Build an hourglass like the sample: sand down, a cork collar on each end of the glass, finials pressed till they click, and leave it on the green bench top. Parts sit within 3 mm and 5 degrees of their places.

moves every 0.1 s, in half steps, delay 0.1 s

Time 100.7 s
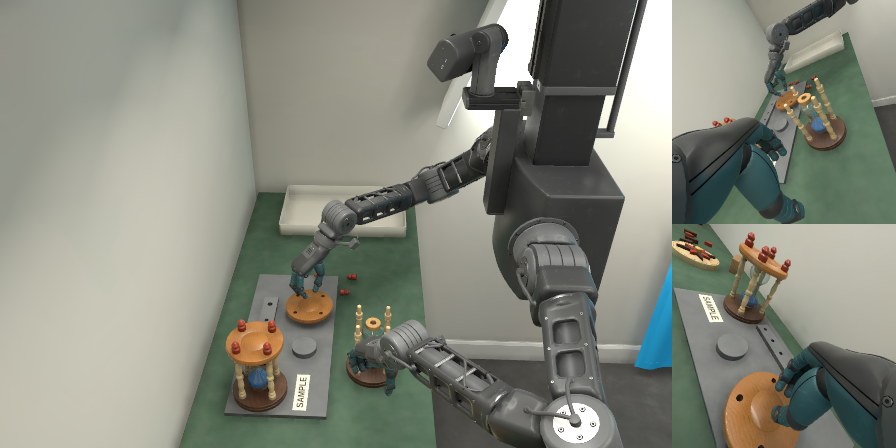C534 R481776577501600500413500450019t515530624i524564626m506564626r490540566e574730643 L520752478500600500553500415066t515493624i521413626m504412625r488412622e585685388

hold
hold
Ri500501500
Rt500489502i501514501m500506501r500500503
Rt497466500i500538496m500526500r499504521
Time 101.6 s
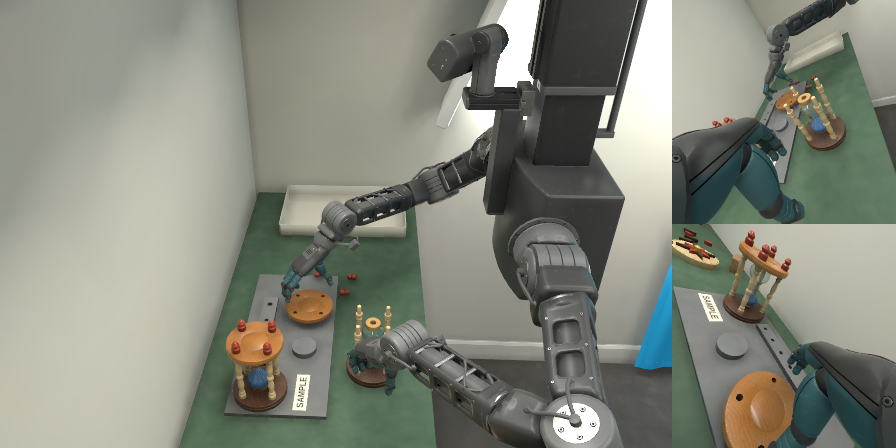C534 R481776577500600500413500450096t513472613i522624611m505622614r486603616e574730643 L520752478500600500553500415066t515493624i521413626m504412625r488412622e585685388

Rm499509494
Rr501508495
R500506500t500505504i500495504m500496503r500497503
R498520499t500504505m500495505
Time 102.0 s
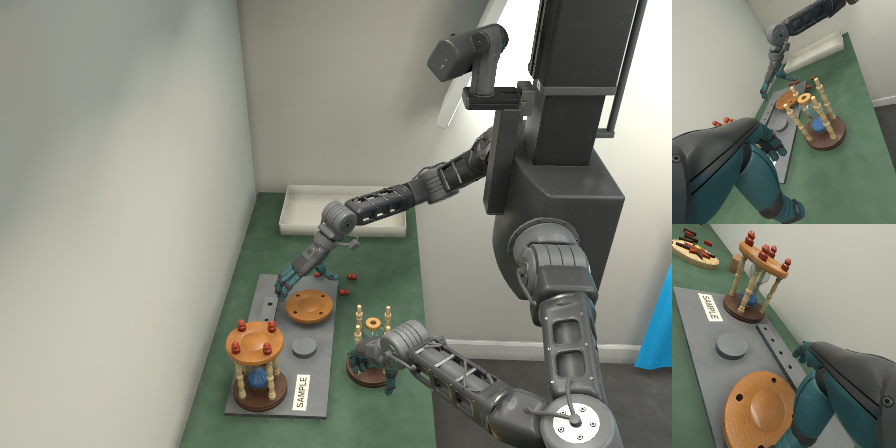C534 R481776577500600500413500450096t515465607i521629608m504629609r488629606e574730643 L520752478500600500553500415066t515493624i521413626m504412625r488412622e585685388

R499532497t500504504i500495504r500495504
R499538497i500499500m500500499
R498538499t500504502i500497502m500498500
R498534499t500501501i500499501m500499500e500504496
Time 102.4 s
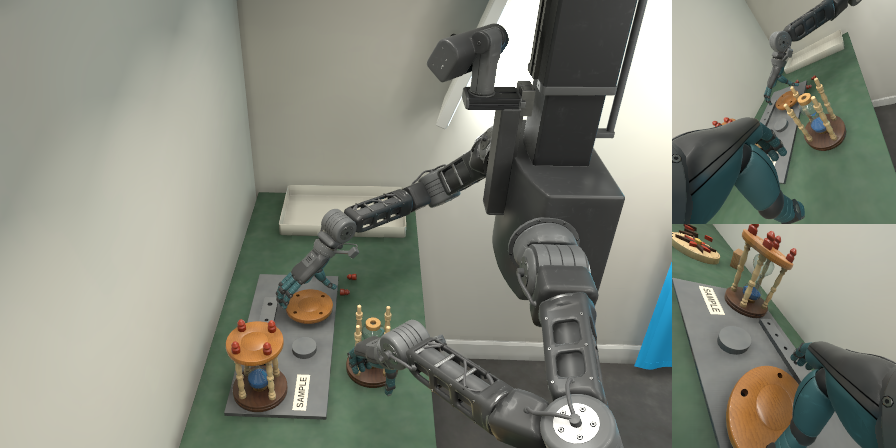C534 R480784576500600500413500450096t515469612i521624612m504625612r488624610e574733641 L520752478500600500553500415066t515493624i521413626m504412625r488412622e585685388

R499528497t500503501i500499501m500498501
R500524500t500508504i500495502m500496502
R502522501t500499500i500501500m500501500
R500512500t500502502i500499501m500501500r500495504
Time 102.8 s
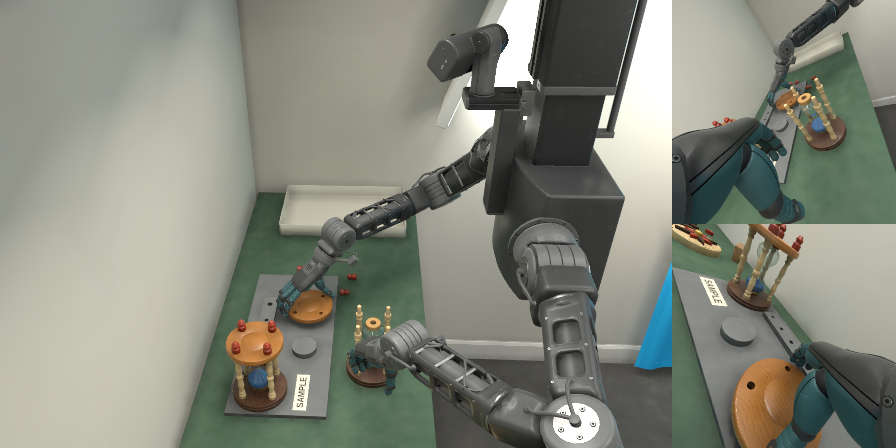C534 R480789576500600500413500450096t515473614i521620614m504622614r488624610e574733640 L520752478500600500553500415066t515493624i521413626m504412625r488412622e585685388

R498504499
Rt500498499i500501499r500498502
Ri500501500m500493506r500495504
Rt500502501i500499501m500499500r500498501
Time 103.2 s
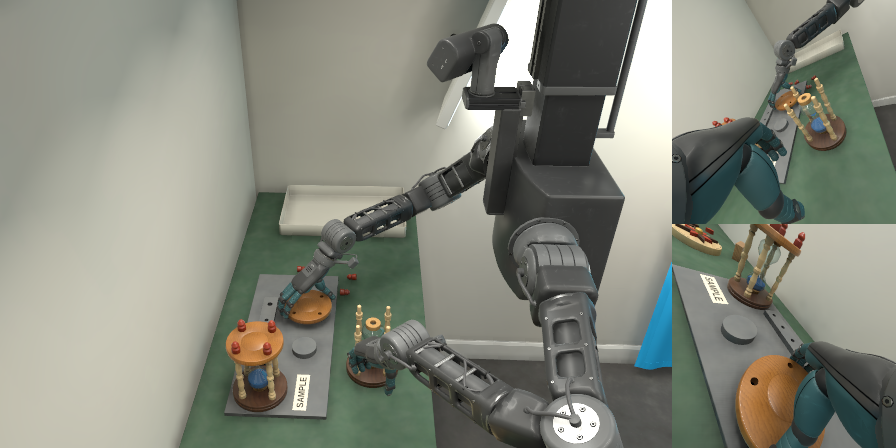C534 R480790576500600500413500450096t515471613i521622613m504623614r488620613e574733640 L520752478500600500553500415066t515493624i521413626m504412625r488412622e585685388

R500502500t500511505i500494503m500499500
Rt500518508i500490504m500498499
Rt500517507i500491504
Rt500516506i499489505m500495502r500499501
Rm500495502
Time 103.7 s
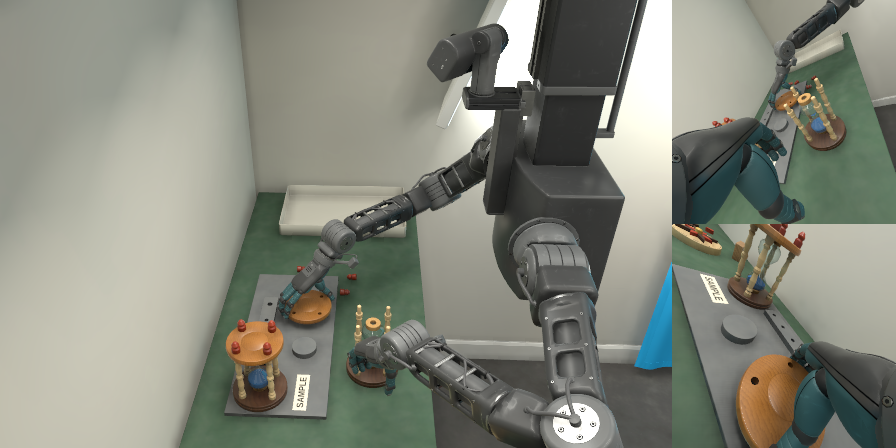C534 R480790576500600500413500450096t515477616i521621614m504621615r488618615e575734640 L520752478500600500553500415066t515493624i521413626m504412625r488412622e585685388

Rt501514506i499488505
Ri499488506m500494502r500497501
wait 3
Rt500509504i500492504m500497501r500499500
Rt500502501i500498501m500499500r500500501
R502500501t500499499i500502499m500502499r500502499
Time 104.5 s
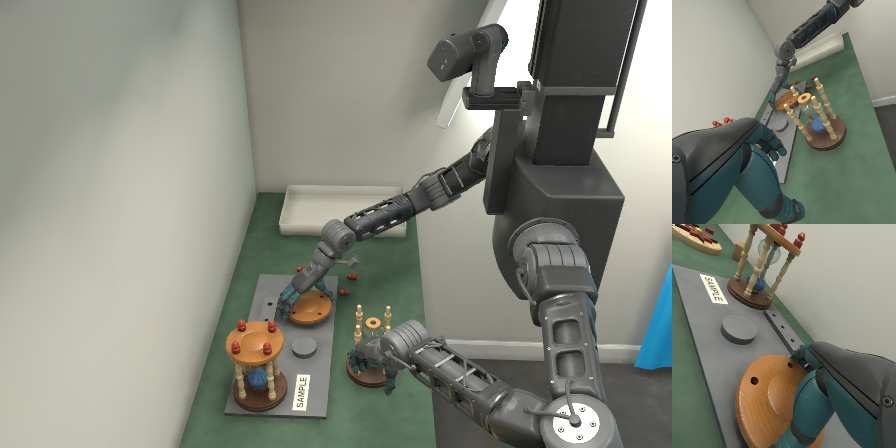C534 R480790576500600500413500450096t516475616i521621614m504621615r487617615e575734640 L520752478500600500553500415066t515493624i521413626m504412625r488412622e585685388

Rt499496498i500504497m500504497r500504497
R500500500t499495496i500506495m500506495r500508493
Rt499493493i500505495m500506495r500509493
Rt500496495i500502498m500503498
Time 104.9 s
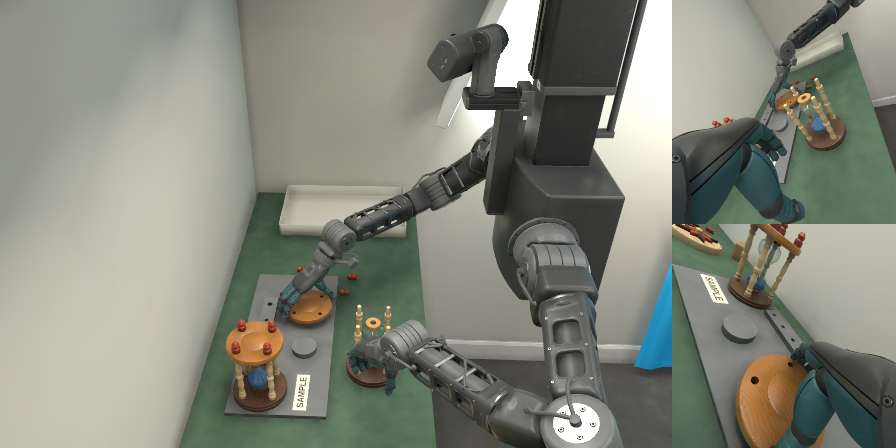C534 R480790576500600500413500450096t515470613i521626611m504625612r487623611e575734640 L520752478500600500553500415066t515493624i521413626m504412625r488412622e585685388

Rt500498498
Rt500499500
hold
R500494500
R500480500
R500464500
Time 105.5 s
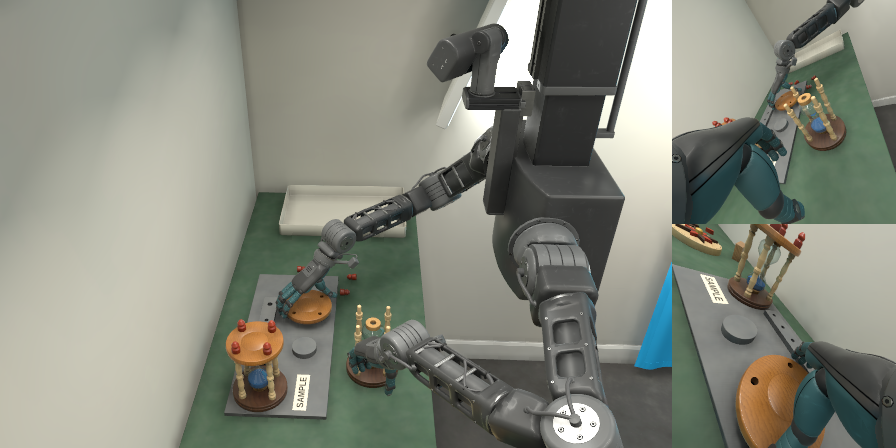C534 R480789576500600500413500450096t515467609i521627609m504627611r487627607e574733640 L520752478500600500553500415066t515493624i521413626m504412625r488412622e585685388

R500452500
R500450500
R500458500500498500500
R500468500
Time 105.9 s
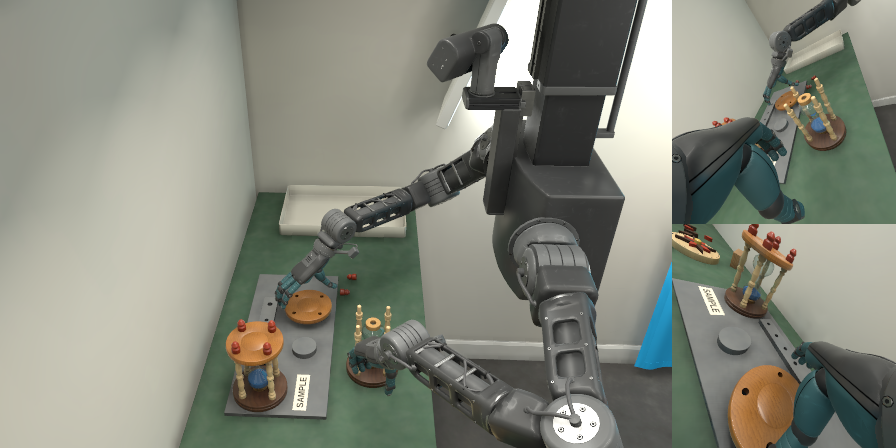C534 R480779576500600500413500450096t515467609i521627609m504627611r487627607e573731642 L520752478500600500553500415066t515493624i521413626m504412625r488412622e585685388

R500484500
hold
hold
hold
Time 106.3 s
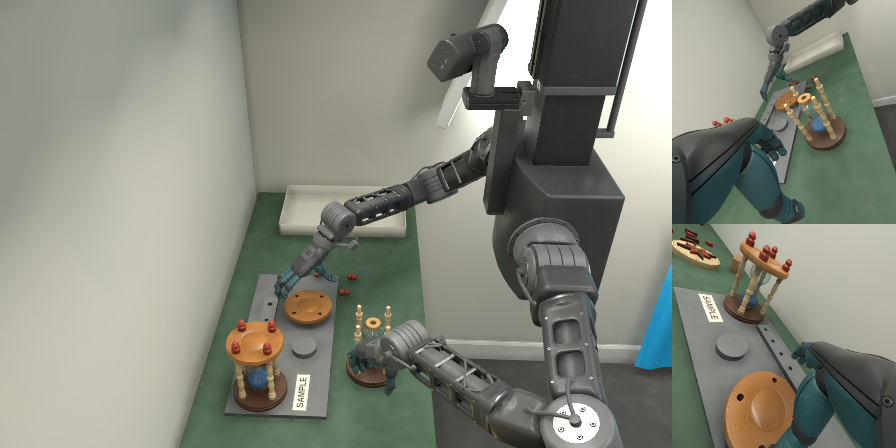C534 R480776576500600500414500449096t515467609i521627609m504627611r487627607e573730643 L520752478500600500553500415066t515493624i521413626m504412625r488412622e585685388

R500516500t500501501i500498502m500498502r500498502
R498532499t500502502i500499500m501500500r500497503
R497540496t500506504i500496502m500498501
R497538498t500502502i500499500m500499500
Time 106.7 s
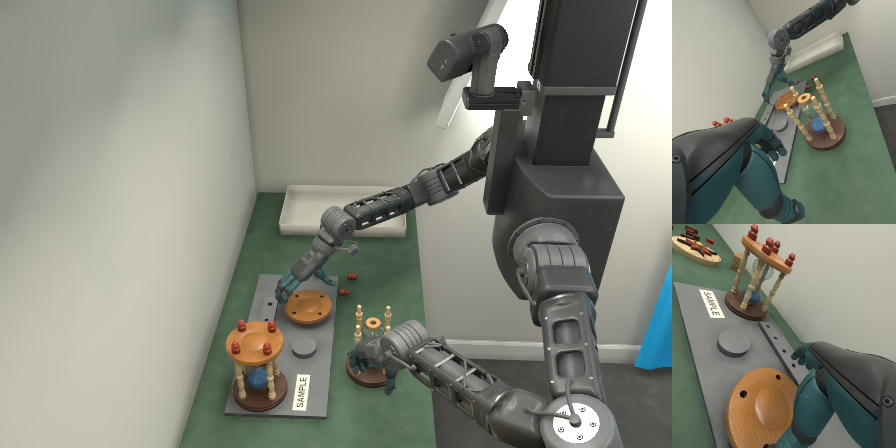C534 R480780576500600500414500449096t515468610i521626610m504626611r487625610e573731642 L520752478500600500553500415066t515493624i521413626m504412625r488412622e585685388

R496532500t500505503i500496503m500498501
R498528499t500509505i500494504m500496502
R501526498t500514507i500491505m500495502
R502524501t500496498i500503499m500502500
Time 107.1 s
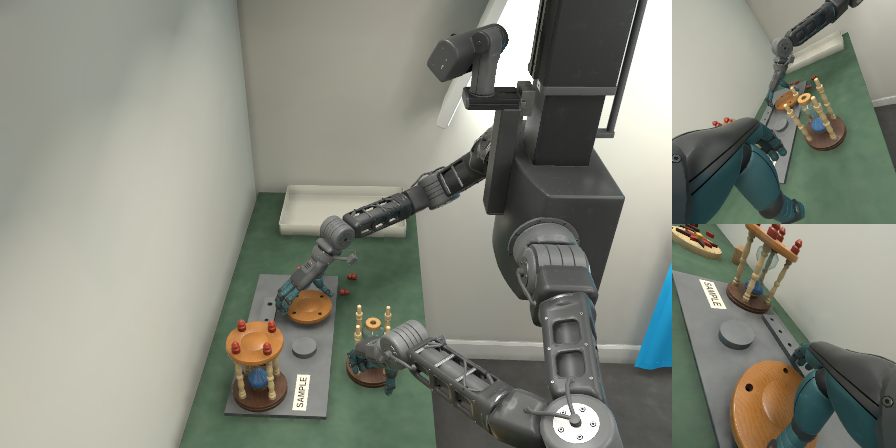C534 R480788576500600500414500449096t515476615i521619614m504622613r487624610e574733640 L520752478500600500553500415066t515493624i521413626m504412625r488412622e585685388

R500516500t500498499i500502499m500502500r500496503
hold
R500502500t500503502i500498501m500499501r500496503
hold
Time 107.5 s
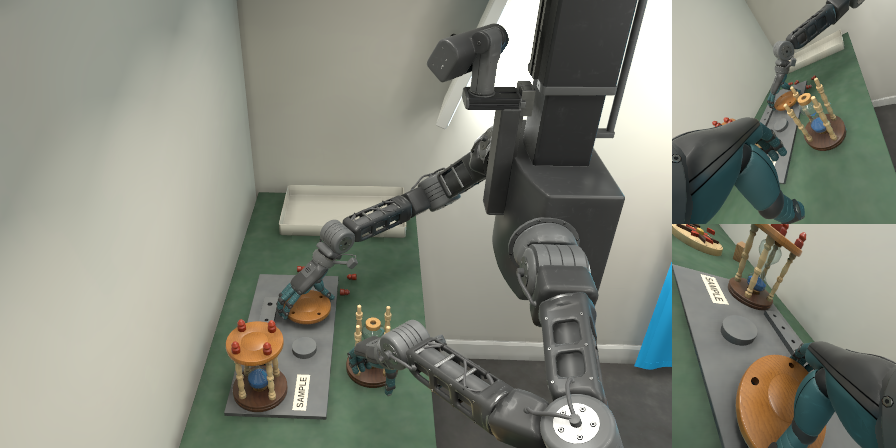C534 R480790576500600500414500449096t515472613i521622613m504624613r487621613e574734639 L520752478500600500553500415066t515493624i521413626m504412625r488412622e585685388

Rt500503502
Ri500498501m500499500r500499501
Rt500503502i500497502m500498501r500499501
Rr500498501
Rt500504502i499496502
R500502500t500506503m500498501
Rt500507503i499495503r500499501
Rt499508504i500495503m500498501
Rt499509504i500493503m500498501r500499501
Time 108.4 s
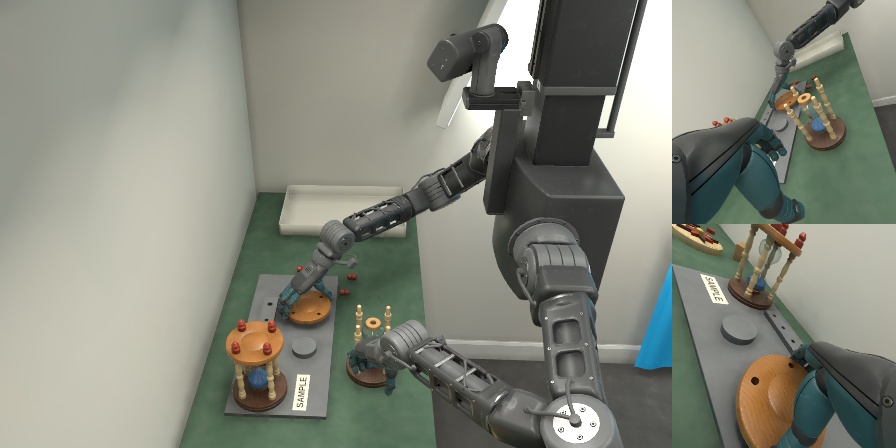C534 R480790576500600500414500449096t515474615i521621614m504621615r488617616e574734639 L520752478500600500553500415066t515493624i521413626m504412625r488412622e585685388

Rt499510505i500492504m500497502r500499501
Rt500508503i500494503m500498501
Rt500502501i500499501m500499500
R500500500t500498499i500502499m500502499r500501499
Rt500496498i500503497m500504497r500504497
Rt500494496i500505495m500506495r500504496
Rt500494494i500505495r500508493
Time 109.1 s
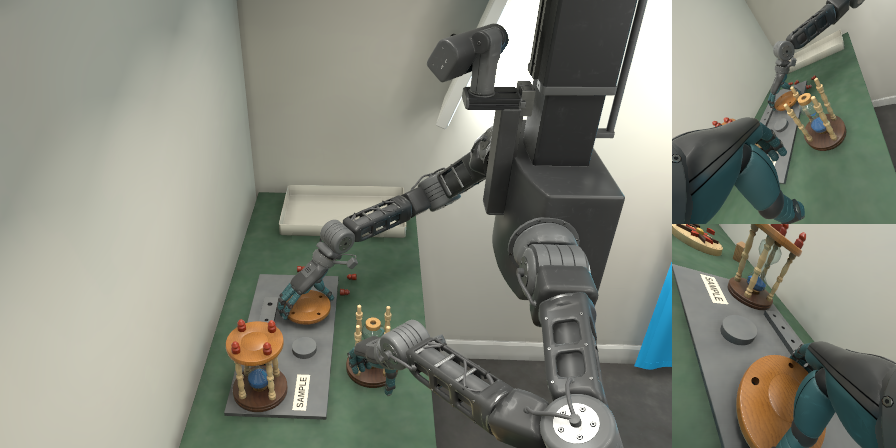C534 R480790576500600500414500449096t515472614i521623613m504623614r488619614e574734639 L520752478500600500553500415066t515493624i521413626m504412625r488412622e585685388

Rt500496496i500503498m500503498r500508493
Rr500506495
hold
hold
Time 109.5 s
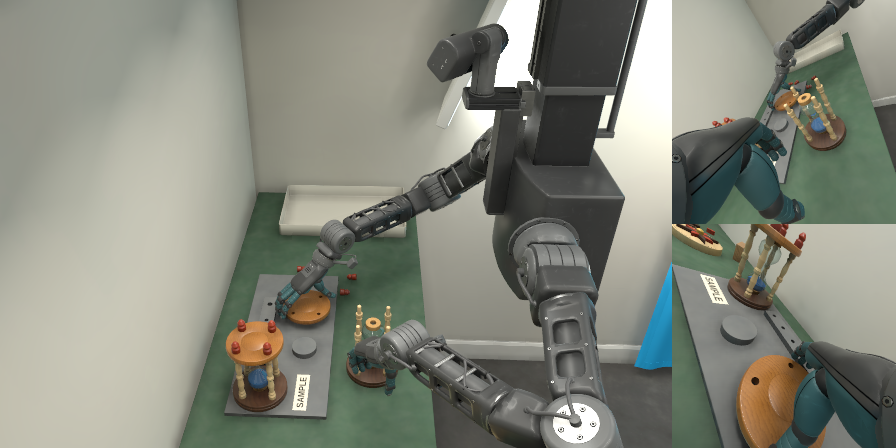C534 R480790576500600500414500449096t515467609i522627609m504627611r487627607e574734639 L520752478500600500553500415066t515493624i521413626m504412625r488412622e585685388

R500498500
R500484500
R500466500
R500454500
R500450500
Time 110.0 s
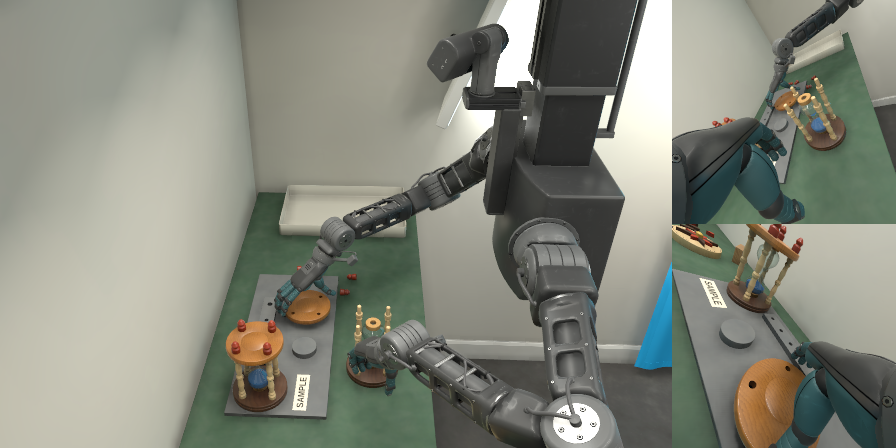C534 R480786576500600500414500449096t515467609i521627610m504627611r487628607e574733640 L520752478500600500553500415066t515493624i521413626m504412625r488412622e585685388

R500454500
R500464500
R500482500
hold
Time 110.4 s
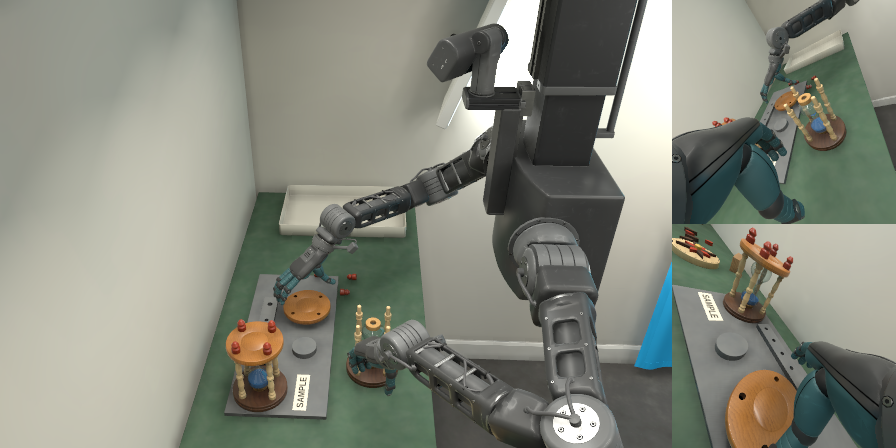C534 R480777576500600500414500449096t515467609i521627610m504627611r487628607e573731642 L520752478500600500553500415066t515493624i521413626m504412625r488412622e585685388

hold
R498516499t500502503i500496503m500497503r500496503
R498532499t500502501i500499501m500499500
R498538499t500507504i499496502m500498501r500497503
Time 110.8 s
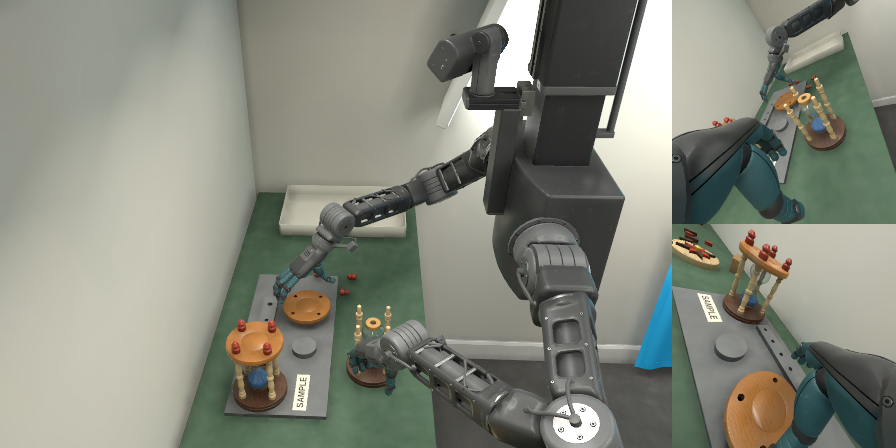C534 R479777576500600500414500449096t515467610i521626610m504627612r487627607e572731642 L520752478500600500553500415066t515493624i521413626m504412625r488412622e585685388

R496536500t500502501i499500500
R496532500502498501500t500504503i500496502m500497502
R498528499t501508505i500494503m500496502
R500528500500500500500t500497499i500500501m500499501
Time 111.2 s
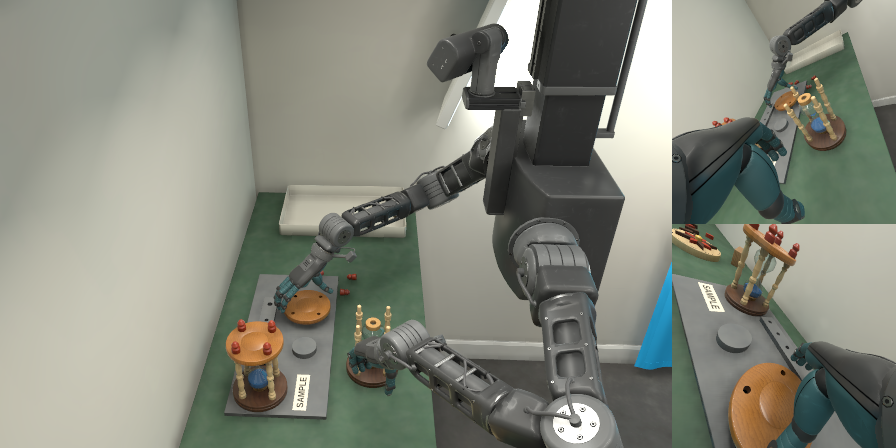C534 R479786576500600500414500448096t515473613i521622613m504624613r488624610e573733639 L520752478500600500553500415066t515493624i521413626m504412625r488412622e585685388

R500524500t500499500i500501500
R500514500t500495497i500503499
Rm500501500
Rt500498498
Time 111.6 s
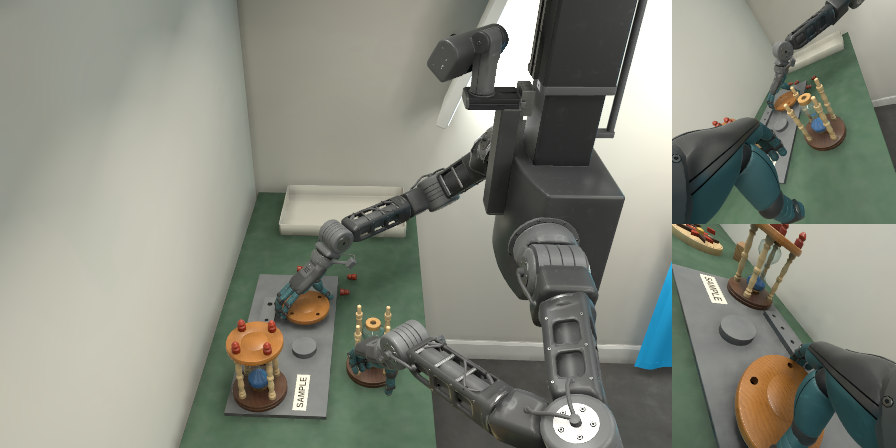C534 R479790576500600500414500449096t515470612i521623613m504623614r488624610e573734639 L520752478500600500553500415066t515493624i521413626m504412625r488412622e585685388

R500502500t500507505i500490508m500490508r500489508
Rt500511507m500489508
Rt500508506i500498501m500498502r500494504
Rt500503501i500497500m500503496
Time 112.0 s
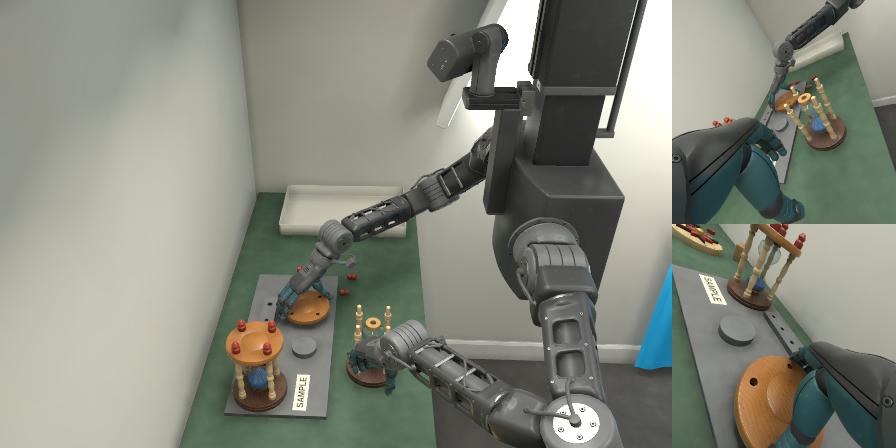C534 R478789576499600500414500449096t515472614i521621617m504618619r488615617e573734639 L520752478500600500553500415066t515493624i521413626m504412625r488412622e585685388

hold
Rt500503501i500493504m500497501r500498501
Rt500506502i499492504m500495502r500497502
Rt500506503i499491505
Rt499507503i499490504m500496501r500498501
Rt499508504m500496502r500497501
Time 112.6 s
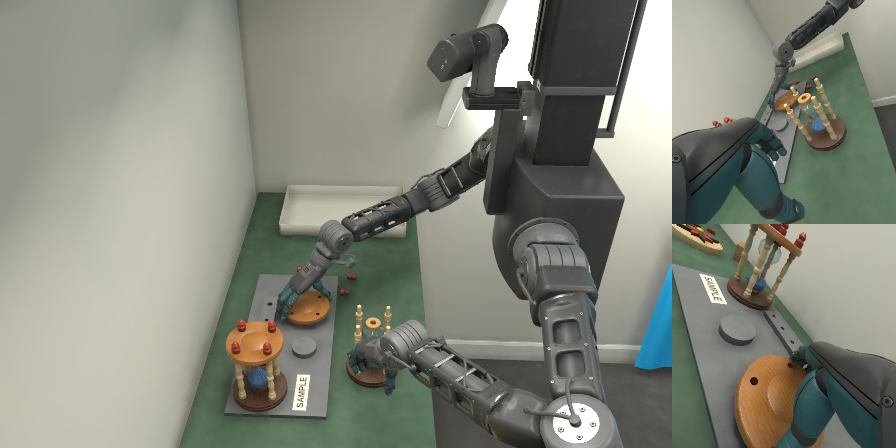C534 R479790576500600500414500449096t516475615i521620616m504619618r487615617e573734639 L520752478500600500553500415066t515493624i521413626m504412625r488412622e585685388

Rt499509504i500489505
hold
Rt499510504i499489505m500495502r501497501
R503488499t499511504i499488505
R504464497t499512505i499487506m500494502r501496501
R505434491
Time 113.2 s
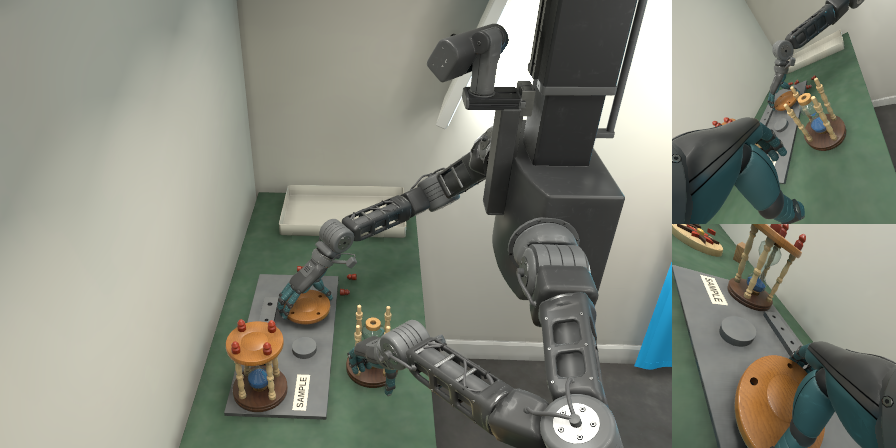C534 R479787575500600500414500449096t516476616i521620616m504619618r487615617e573733639 L520752478500600500553500415066t515493624i521413626m504412625r488412622e585685388

R514412483t498513505i499486506m500493502
R524404474
R526402469
R533408461e481484505
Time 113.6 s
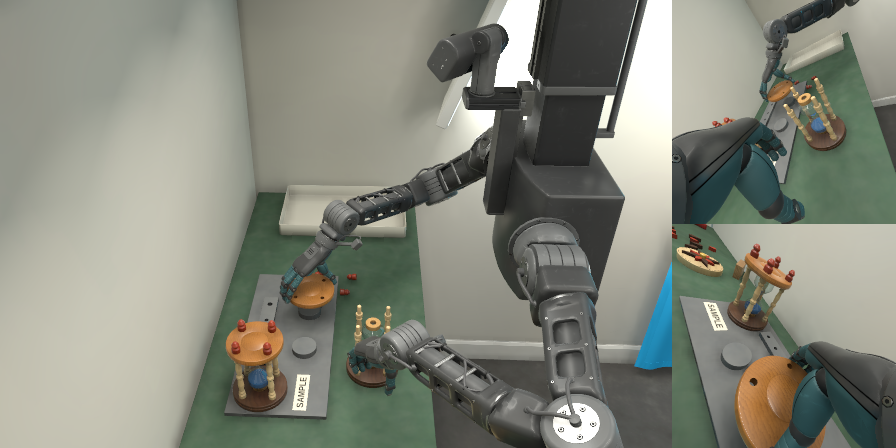C534 R484767570500600500414500449096t516476616i521620616m504619618r487615617e571730642 L520752478500600500553500415066t515493624i521413626m504412625r488412622e585685388

R541418452
R552434444
R560450433
R564466426
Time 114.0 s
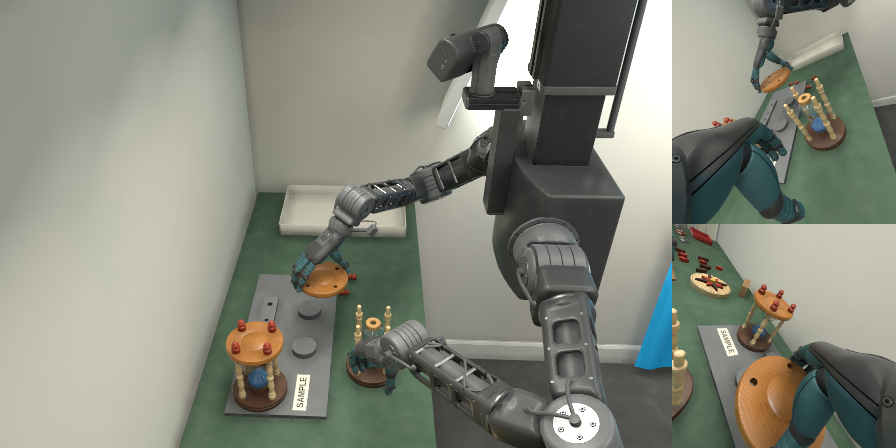C534 R494752558500600500414500449096t516476616i521620616m504619618r487615617e568730639 L520752478500600500553500415066t515493624i521413626m504412625r488412622e585685388

R566478422
R567486421t497512505i499485506m501493502r501495502
R569490422
R568490423
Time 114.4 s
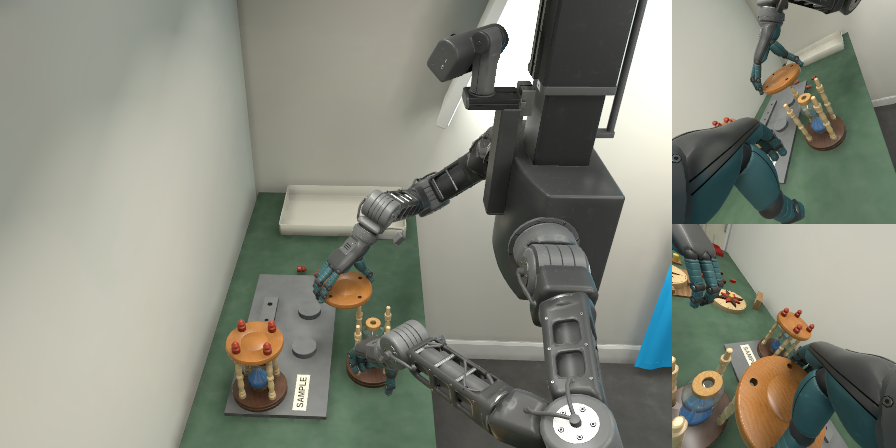C534 R509748541500600500414500449096t514475616i521620616m504619618r487614617e565735629 L520752478500600500553500415066t515493624i521413626m504412625r488412622e585685388

R567490425
R554500436
R535516458
R519522478
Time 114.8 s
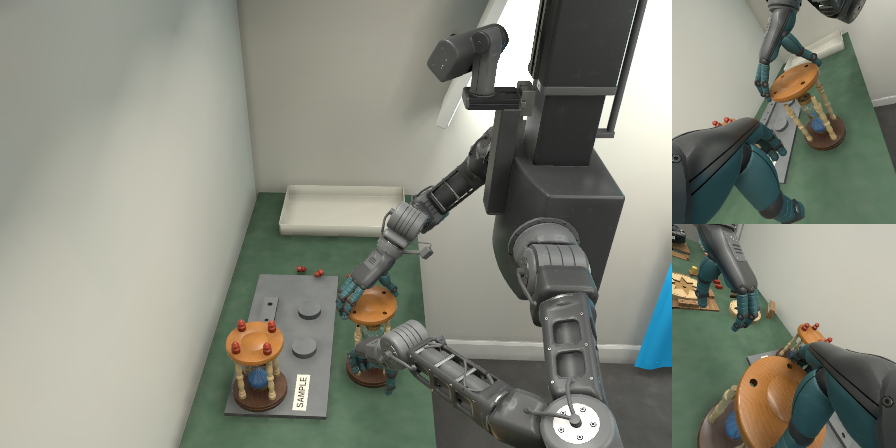C534 R521748527500600501414500449096t514475616i521619616m504619618r487614617e563740619 L520752478500600500553500415066t515493624i521413626m504412625r488412622e585685388

Rt499512504i498486505r501494502
hold
R499500502498502499500
hold
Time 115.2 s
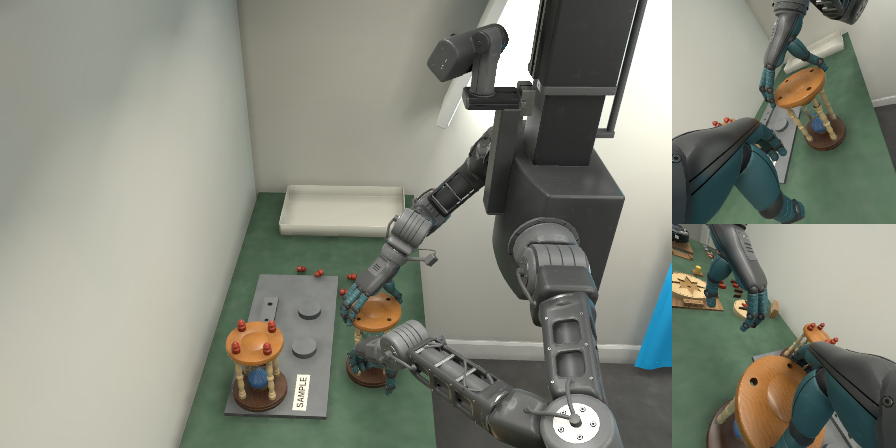C534 R522750526500600500414500449096t516476616i521620616m504619618r487614617e564740618 L520752478500600500553500415066t515493624i521413626m504412625r488412622e585685388

R500500500500500500500
R500500500
R503504499501498503500
R503508499t497510504m500492502r502493502
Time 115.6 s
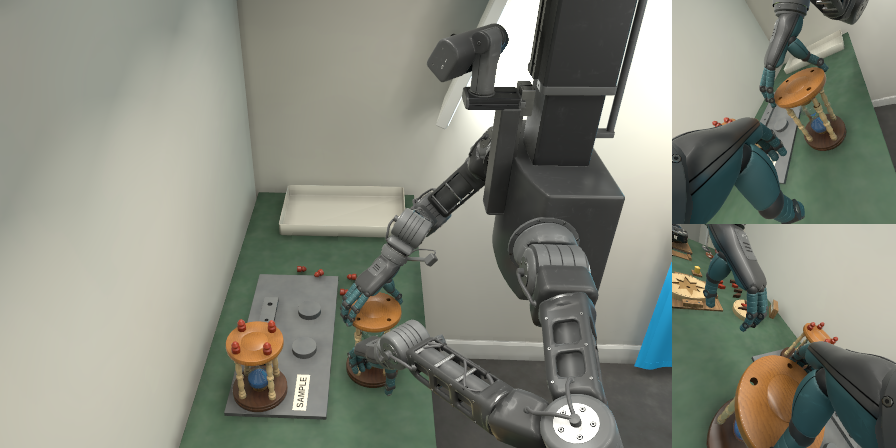C534 R522750526499600500414500449096t516476616i521620616m504619618r487614617e564741619 L520752478500600500553500415066t515493624i521413626m504412625r488412622e585685388

R502510501
R500510500
R500510500
R500510500
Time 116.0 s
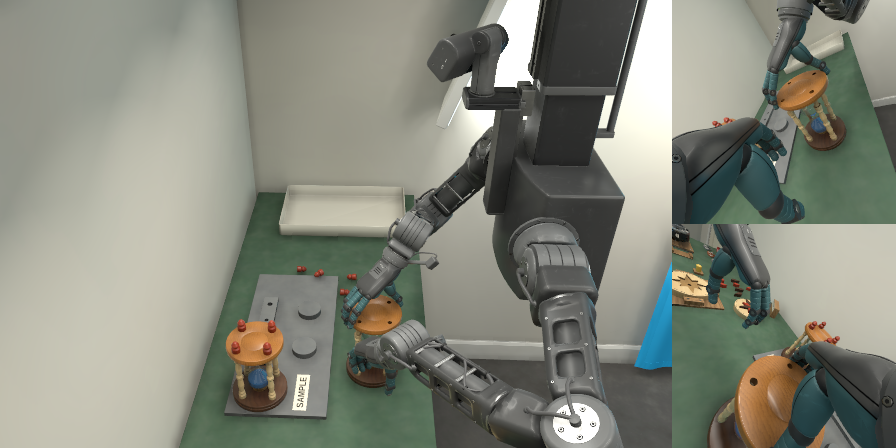C534 R522753527499600500414499448096t515475616i521619616m504618618r487614617e566741620 L520752478500600500553500415066t515493624i521413626m504412625r488412622e585685388

R500510500
R500510500
R500510500
R500510500
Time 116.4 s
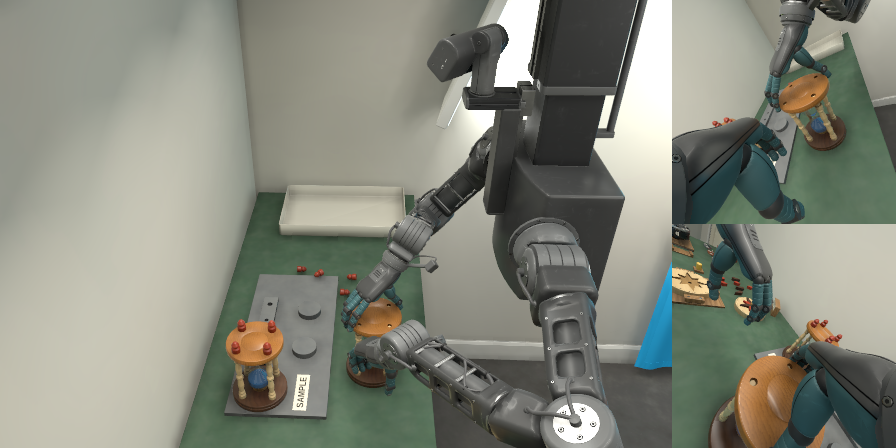C534 R522755527499600500414499448096t515475616i521619616m504618618r487614617e567741620 L520752478500600500553500415066t515493624i521413626m504412625r488412622e585685388

R500510500
R500510500
R500510500
R500508500
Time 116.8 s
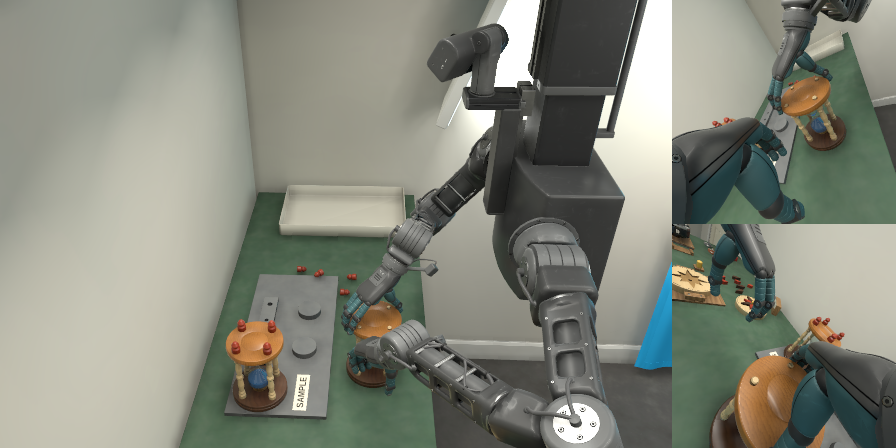C534 R522757527499600500414499448096t515475616i521619616m504618618r487614617e568742621 L520752478500600500553500415066t515493624i521413626m504412625r488412622e585685388

R500510500
R500508500
R500500500
hold
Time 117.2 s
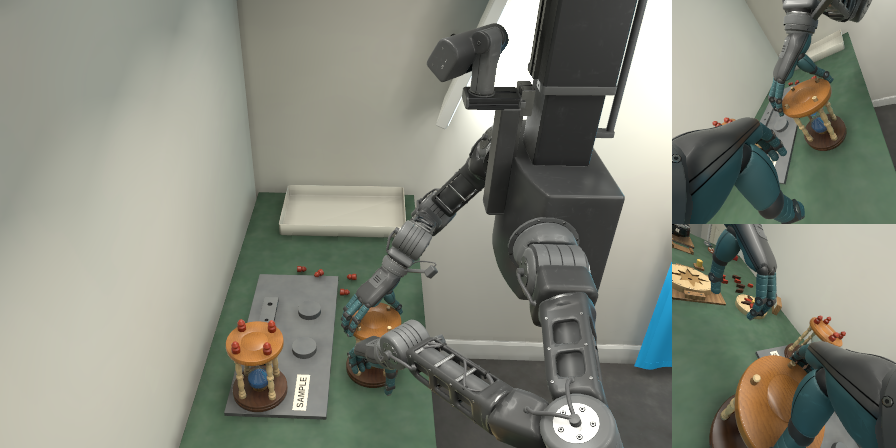C534 R522758526499600500414500448096t515475616i521619616m504618618r487614617e568742621 L520752478500600500553500415066t515493624i521413626m504412625r488412622e585685388

Rm501492502r502492503
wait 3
Rt499509503i499488505m501494502r501493503
Rt499504502i499495503m500497501r501497501
R500500500t500499499i500501499m500501499r500501499
Rt497497498i500502498m500503498r500503498
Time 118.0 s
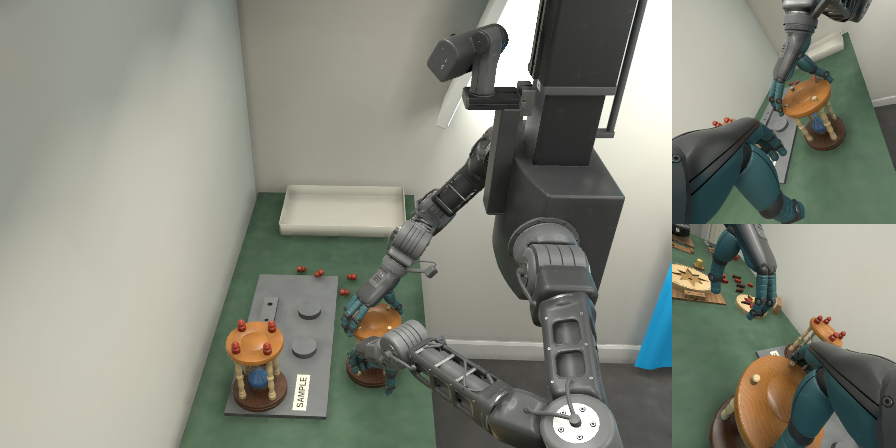C534 R522758526499600500414500448096t516476616i521620616m505619618r488614618e568742621 L520752478500600500553500415066t515493624i521413626m504412625r488412622e585685388

Rt497495497i500504496m500504496r500504497
Rt498494496i500504496m500505496r501507494
Rt500495496m500503497r500509493
Rt501498498i499500500r500506495
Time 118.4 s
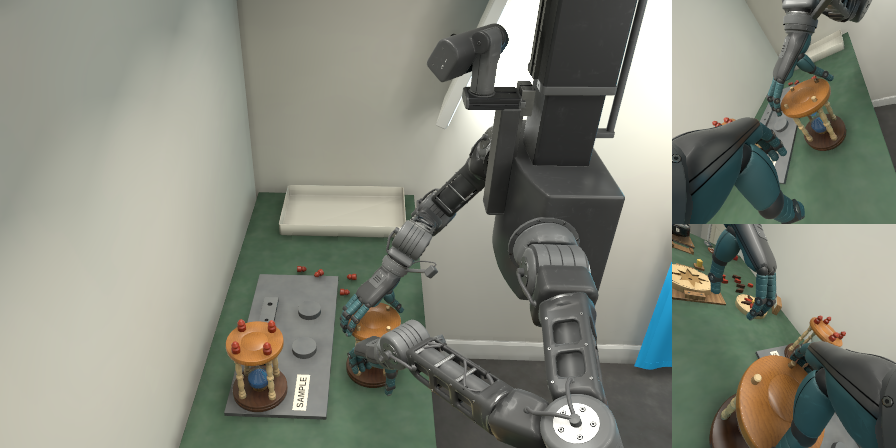C534 R522758526499600500414499448096t514469612i521625611m504624614r488620613e568742621 L520752478500600500553500415066t515493624i521413626m504412625r488412622e585685388

Rt501501500i500499501
hold
R500498500
R502478501
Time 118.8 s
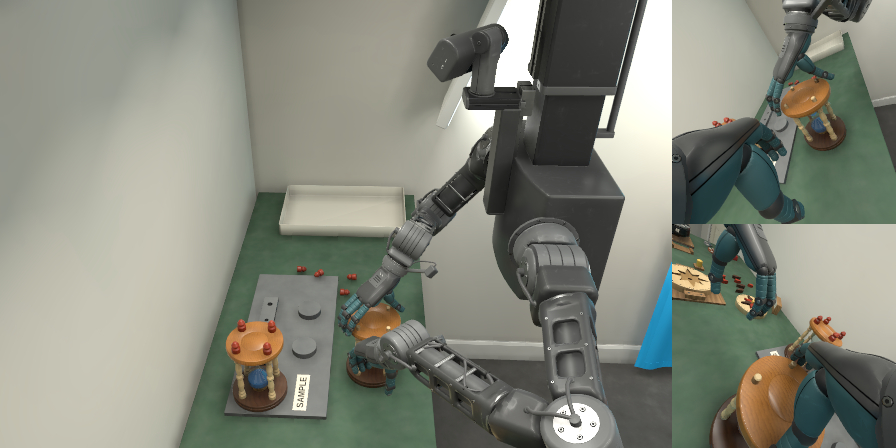C534 R522758526499600500414499448096t515469611i521624612m504625613r488625609e568742621 L520752478500600500553500415066t515493624i521413626m504412625r488412622e585685388

R500454500
R500446500
R500448500
R500466500
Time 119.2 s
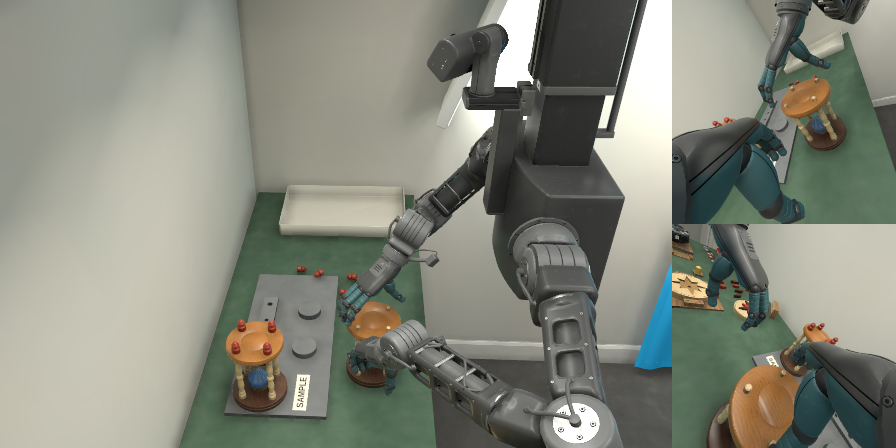C534 R522749527499600500414499448096t515469612i521624612m504625613r488625609e565741619 L520752478500600500553500415066t515493624i521413626m504412625r488412622e585685388

hold
hold
hold
Rt500500501i500499501
Rt500503503i498496504m499488504r500495503
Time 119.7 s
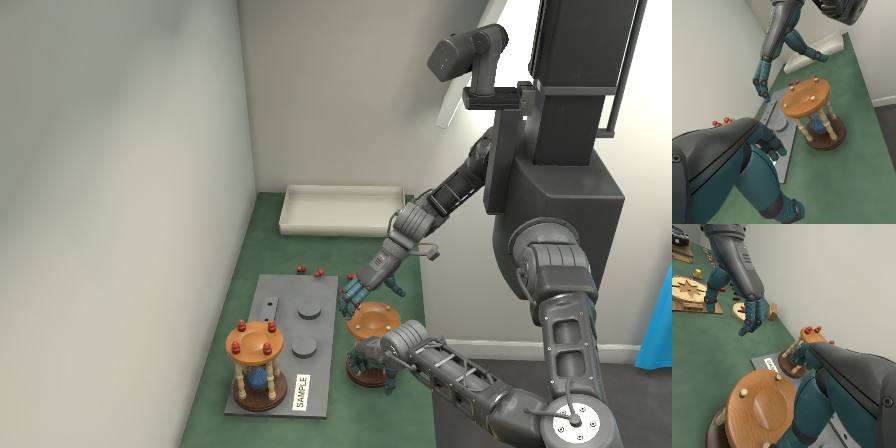C534 R522746527499600500414499448096t515469612i521624612m504625613r488625609e563740617 L520752478500600500553500415066t515493624i521413626m504412625r488412622e585685388

Rt501508507i496490508m500451500r499466508
Rt501514509i495485510m501427478r501427489
Rt502515508i496485508m502437461r502425460
Rt500511505m502469465r503453451
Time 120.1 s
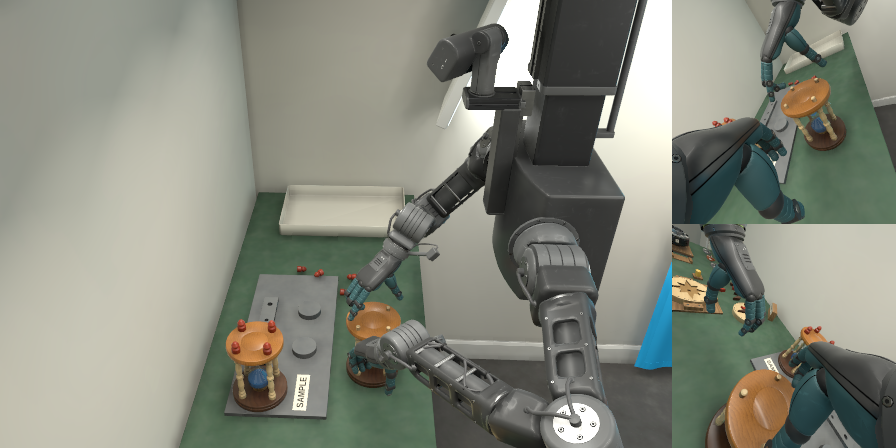C534 R522746527499600500414499448093t516479620i517613621m504563604r488569611e563740617 L520752478500600500553500415066t515493624i521413626m504412625r488412622e585685388

Rt499506502m501491484
Rm500498493
Rm500498495r500499496
R495500509498498499500t500511502i500491502
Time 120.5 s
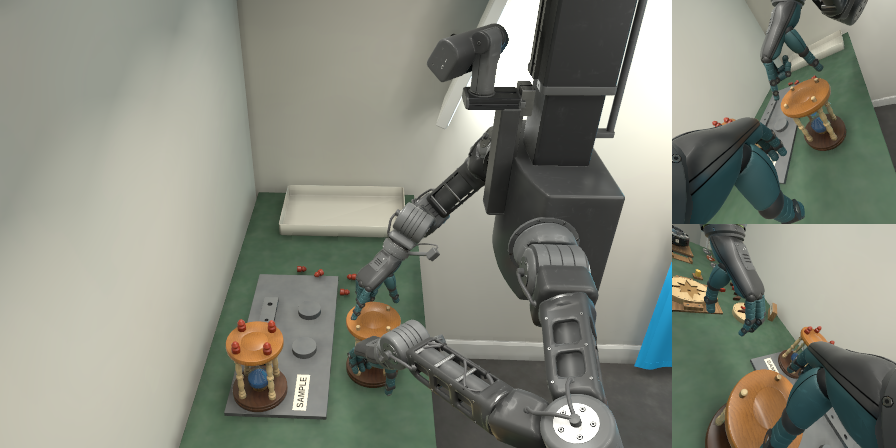C534 R522746527499600500414499448073t515488623i515606624m506545577r490540567e563740617 L520752478500600500553500415066t515493624i521413626m504412625r488412622e585685388

R483500527497492496500t500514502i500488502r500500499
R469504551496486491500t500514501i500487501
R457512577493482487500i500488500
R455520596490478485500i500489500
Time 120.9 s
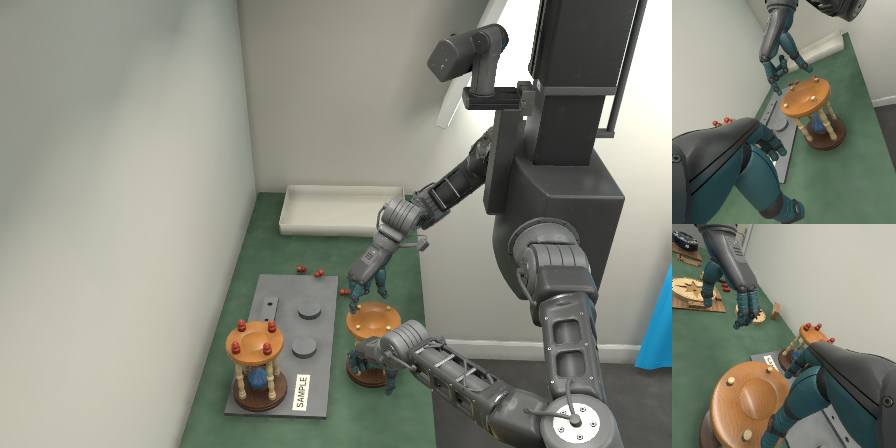C534 R516747537505600497420503441049t515503626i516590626m506544574r490540566e566737628 L520752478500600500553500415066t515493624i521413626m504412625r488412622e585685388

R460532608486474483500i499488500
R468542615487470482500t500501498i500489500
R476552617487470482500t500508500i500489500
R481558616486472481500t500511500i500495500
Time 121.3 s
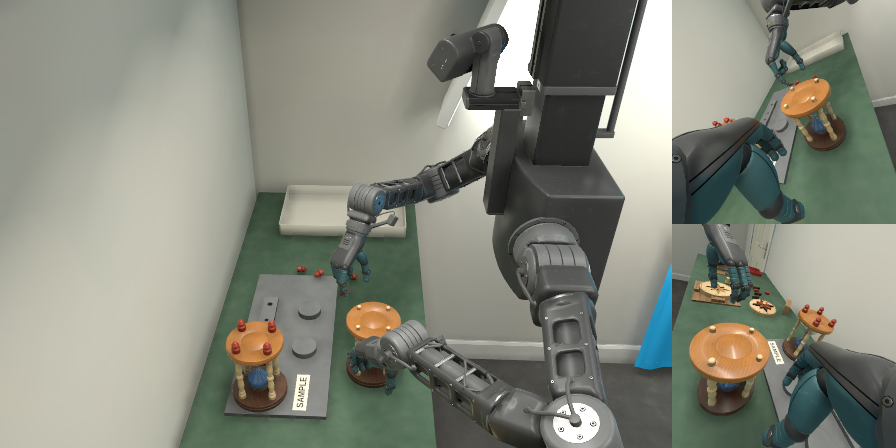C534 R510756561520598490434506425039t515506625i515576626m506544574r490540566e576728647 L520752478500600500553500415066t515493624i521413626m504412625r488412622e585685388

R487560614487472482500t500511500i500494500
R488560612487472482500t500510500
R488560612487472482500t500509500
R485560613487472482500t500503499i500493499
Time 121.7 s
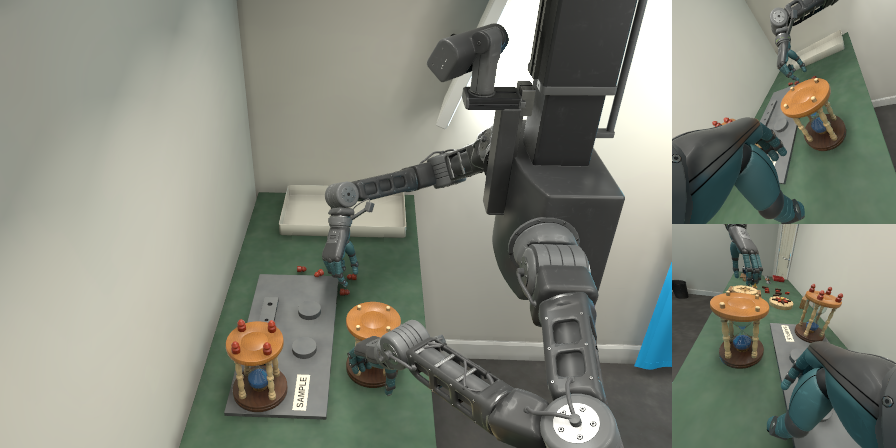C534 R508768583534593486449505414024t515518625i515571626m506543574r490540566e580724652 L520752478500600500553500415066t515493624i521413626m504412625r488412622e585685388

R485560613489470482500t500502500i500499500
R487560610489472482500t500505499i500495499
R488558599491474483500t500503500i500503500
R489552581493478487500
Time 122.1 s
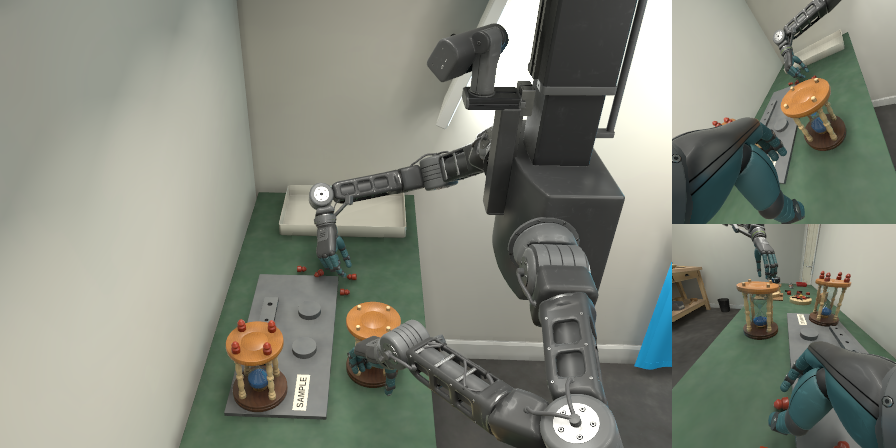C534 R505782610550585486471501404016t515524624i516567625m506543574r490540566e571724648 L520752478500600500553500415066t515493624i521413626m504412625r488412622e585685388

R492546551496486491500
R498538524500492496500
R502522508
hold
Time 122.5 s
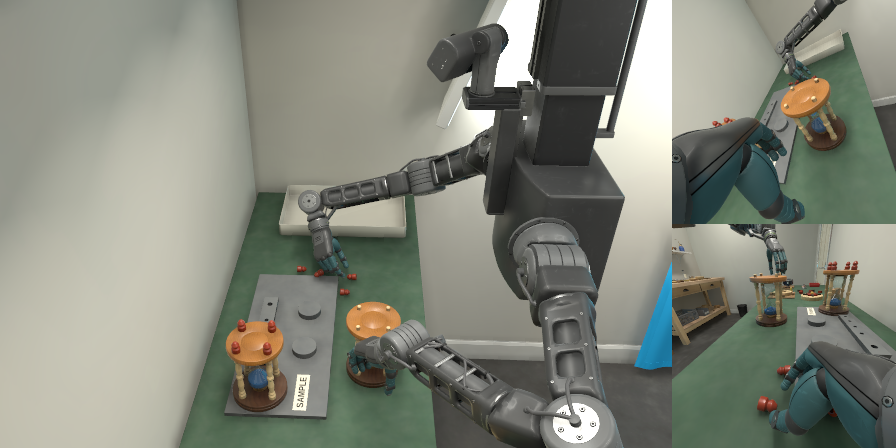C534 R505789617555583487477500403018t515524624i516571625m506543574r490540566e565724643 L520752478500600500553500415066t515493624i521413626m504412625r488412622e585685388

hold
R500500500500500500500
hold
hold
